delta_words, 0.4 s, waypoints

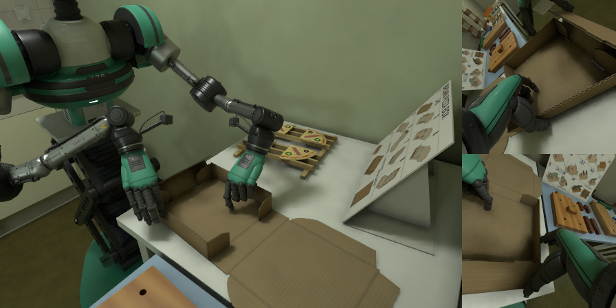R -209 466 578, 5 99 12, 39 9 -92, 96, tips 13 -19 120, 20 95 127, 4 106 125, -13 107 121, -28 104 102. L 10 498 620, 5 100 5, 67 -7 74, 44, tips 13 -7 123, 15 -88 124, 6 -44 74, -10 -40 66, -21 -39 59. Base. Camera 1317, -2 50 86, 100 4 0

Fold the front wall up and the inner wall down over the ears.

R right 26 up 4 near 23 tipaway 6 cw 3 tipleft 2 close 12t504512505i501501500m500500499r500499500l500500500 L down 14 away 2 tipaway 2 tipright 1 close 15t502491499i500499501m500500500r500500500l500500500 B500500500
